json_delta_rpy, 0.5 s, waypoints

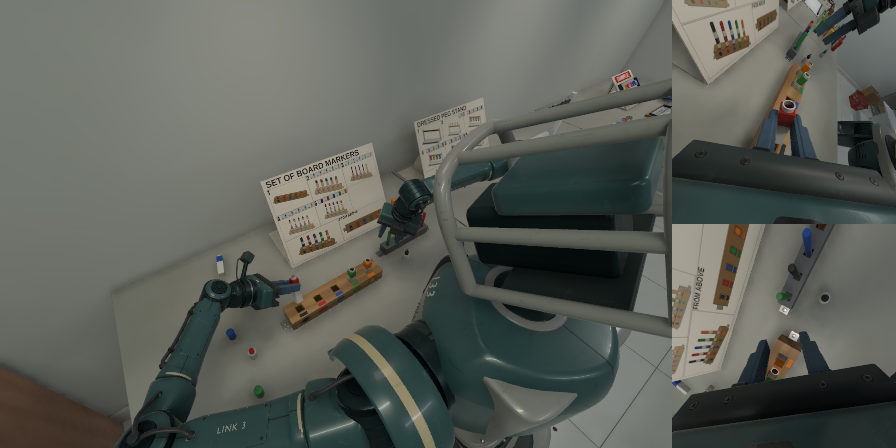R 416 -141 138, 26 0 -96, -75 -63 -20, 42. L 431 182 118, -1 -87 -49, -91 -20 37, 18. Base. Camera -17 331 811, 59 -38 -71, -54 -84 0

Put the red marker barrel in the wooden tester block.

{"right": {"position": {"x": 21.9, "y": -38.0, "z": 3.2}, "rotation": {"roll": 0.3, "pitch": 15.3, "yaw": -19.3}}, "left": {"position": {"x": -25.8, "y": -51.1, "z": -9.7}, "rotation": {"roll": -7.0, "pitch": -23.3, "yaw": -7.8}, "grip": 0.11}, "base": {"forward": -0.1, "left": 0.0, "turn_left": 0.0}}
